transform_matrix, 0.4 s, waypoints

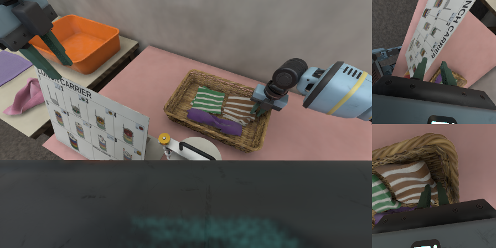R 503 -296 844, 3 6 -100, -44 -90 -6, 17. L 417 276 1142, 0 1 -100, 99 -16 0, 35. Base. Head 0 60. Camera 150 0 1355, 50 0 -87, 0 -100 0
right matrix: 0.898 -0.439 0.030 0.503 -0.440 -0.896 0.056 -0.296 0.002 -0.064 -0.998 0.844; gripper: 0.017
left matrix: 0.157 0.988 0.005 0.417 0.988 -0.157 0.008 0.276 0.009 0.004 -1.000 1.142; gripper: 0.035
base: 0.000 0.000 0.000
head: 0.002 1.048

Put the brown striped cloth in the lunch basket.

right matrix: 0.898 -0.439 0.029 0.500 -0.440 -0.896 0.052 -0.303 0.003 -0.060 -0.998 0.869; gripper: 0.018
left matrix: 0.157 0.988 0.005 0.417 0.988 -0.157 0.008 0.276 0.009 0.003 -1.000 1.142
